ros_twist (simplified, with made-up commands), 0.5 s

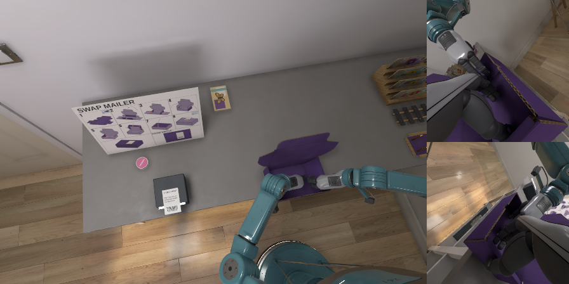R 461 -97 843, 31 -18 -93, 17 98 -14, 32, tips 15 22 124, 21 70 125, 4 68 124. L 493 22 817, 24 -5 -97, 13 99 -2, 61, tips 13 -9 124, 20 -85 124, 4 -86 125. Base. Camera 386 373 1812, 34 -11 -93, -31 -95 0

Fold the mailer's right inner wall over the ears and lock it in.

right_twist: {linear: {x: -0.002, y: -0.007, z: -0.005}, angular: {x: -0.02, y: 0.01, z: -0.01}}
right_gripper: {position: 0.001}
right_thumb: {thumb_x: 0.006, thumb_y: 0.065, thumb_z: -0.027}
right_index: {index_x: -0.001, index_y: -0.041, index_z: -0.015}
right_middle: {middle_x: 0.000, middle_y: -0.023, middle_z: -0.008}
left_twist: {linear: {x: 0.000, y: 0.000, z: 0.000}, angular: {x: 0.00, y: 0.00, z: 0.00}}
left_gripper: {position: 0.062}
left_thumb: {thumb_x: 0.000, thumb_y: 0.000, thumb_z: 0.000}
left_index: {index_x: 0.000, index_y: 0.000, index_z: 0.000}
left_middle: {middle_x: 0.000, middle_y: 0.000, middle_z: 0.000}
cmd_vel: {linear: {x: 0.000, y: 0.000}, angular: {z: 0.000}}
